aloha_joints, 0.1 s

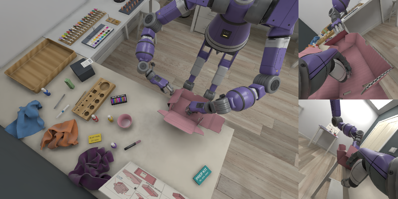R joints 53 52 -54 79 135 -56 -101, 440 -163 809, 7 49 -87, 11 86 50, 49, tips 15 15 124, 24 79 125, 7 79 125, -10 40 66. L joints 57 23 -44 84 67 -70 -52, 478 36 795, 0 0 -100, -9 100 0, 0, tips 16 -43 120, 21 -57 122, 4 -59 123, -12 -64 121. Torso joints 454. Base. Camera 958 24 1700, -41 -26 -88, -51 86 -2
[0.999, 0.410, -0.770, 1.460, 1.176, -1.229, -0.910, 0.00, 0.016, -0.043, 0.120, 0.021, -0.057, 0.122, 0.004, -0.059, 0.123, -0.012, -0.064, 0.121, 0.920, 0.907, -0.945, 1.378, 2.363, -0.975, -1.769, 0.51, 0.015, 0.015, 0.124, 0.024, 0.079, 0.125, 0.007, 0.079, 0.125, -0.010, 0.040, 0.066, 0.454, 0.000, 0.000, 0.000]

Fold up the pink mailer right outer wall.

[0.991, 0.409, -0.772, 1.449, 1.174, -1.221, -0.922, 0.00, 0.016, -0.039, 0.122, 0.021, -0.060, 0.124, 0.004, -0.061, 0.124, -0.012, -0.064, 0.121, 0.978, 0.875, -0.973, 1.378, 2.311, -0.977, -1.707, 0.44, 0.015, 0.023, 0.123, 0.024, 0.076, 0.125, 0.007, 0.075, 0.125, -0.010, 0.040, 0.065, 0.454, 0.000, 0.000, 0.000]
